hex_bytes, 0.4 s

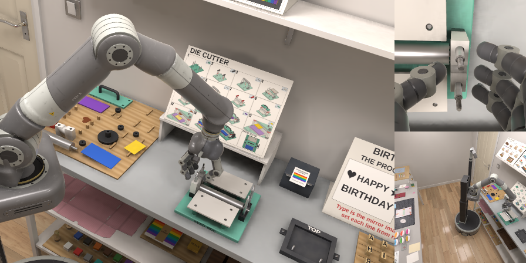R 141 904 948, -4 100 2, -89 -5 45, 34, tips 0 -29 176, 30 28 178, 0 28 178, -30 28 178. Camera 1011, 9 60 79, 99 -15 0

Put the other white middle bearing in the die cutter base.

79AB065E18027E8A7EC05800800800800800800800800800800800800
